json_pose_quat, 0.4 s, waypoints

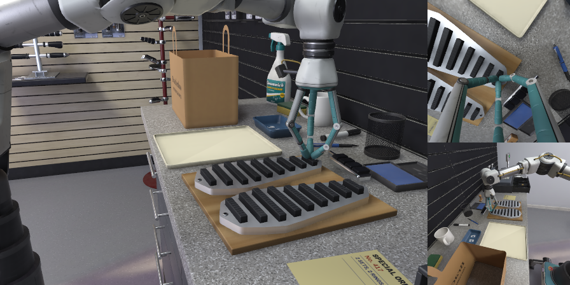R 740 -153 46, 1 0 -100, 98 20 1, 3, tips 0 -9 199, 7 3 198, -6 3 198. Base. Camera 432 -833 323, 13 94 -33, 99 -14 -1
{"arm": {"position": [0.740, -0.153, 0.046], "rotation": [0.003, 0.632, 0.775, 0.004], "gripper": 0.003, "thumb": [0.000, -0.009, 0.199], "index": [0.007, 0.003, 0.198], "middle": [-0.006, 0.003, 0.198]}, "base": [0.000, 0.000, 0.000]}

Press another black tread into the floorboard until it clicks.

{"arm": {"position": [0.740, -0.154, 0.047], "rotation": [-0.001, 0.632, 0.775, -0.001], "gripper": 0.012, "thumb": [0.000, -0.009, 0.200], "index": [0.010, 0.008, 0.202], "middle": [-0.010, 0.008, 0.202]}}
